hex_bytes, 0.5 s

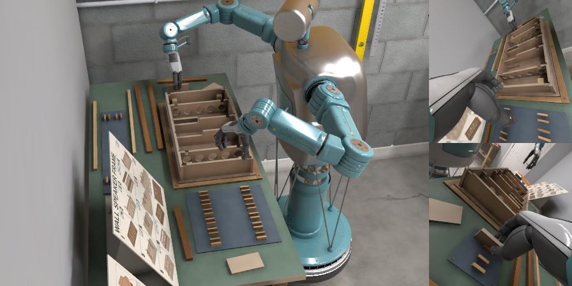R -151 1151 1902, 0 100 1, 19 1 -98, 20, tips 15 30 124, 21 64 125, 4 64 126. L 66 1025 1297, 0 100 0, 77 0 -64, 66, tips 15 -7 125, 21 -87 126, 4 -87 125. Base. Camera 1197, 0 61 79, 100 -1 0

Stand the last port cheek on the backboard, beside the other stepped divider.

800800800800800800EF97FF84B80080079F8028007887F5800800800800800800507800800800800800800800800800800800800
